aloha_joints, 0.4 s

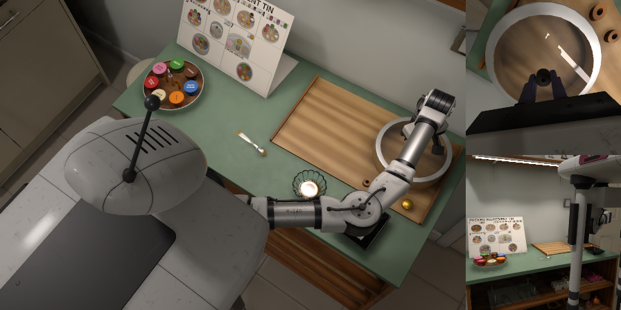R joints 63 90 -89 65 -91 92 -54, 797 -328 82, -1 -1 -100, -83 56 0, 27. Torso joints 638. Base. Camera 45 -337 1312, 31 32 -89, 58 -81 -9
[1.092, 1.569, -1.547, 1.127, -1.592, 1.597, -0.939, 0.25, 0.638, 0.000, 0.000, 0.000]

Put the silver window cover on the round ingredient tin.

[1.095, 1.593, -1.532, 1.139, -1.576, 1.621, -0.931, 0.14, 0.638, 0.000, 0.000, 0.000]
